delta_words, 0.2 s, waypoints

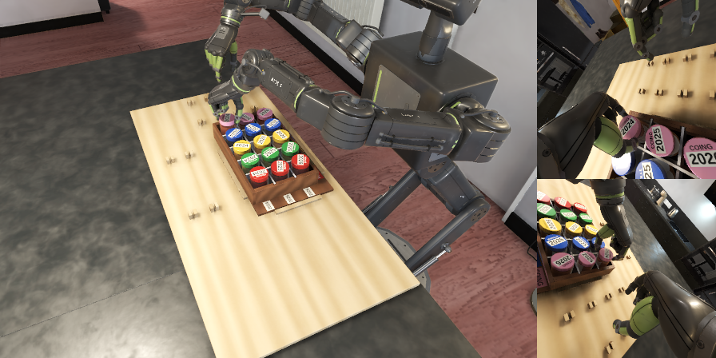R -127 612 1080, 0 100 0, -51 0 -86, 35, tips 15 12 124, 15 81 125, 6 44 74, -10 40 66, -21 39 60. L -116 660 916, 0 100 0, 94 0 -35, 26, tips 15 -18 124, 14 -73 125, 7 -45 63, -10 -42 56, -22 -42 51. Base. Camera 759, 0 70 71, 100 0 0

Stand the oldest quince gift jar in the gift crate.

R right 0 close 1t500499500m500500499r500501499l500500500 L down 13 away 1 tipaway 0 close 15t501486498i502512498m500500500r500501501l500500500 B500500500
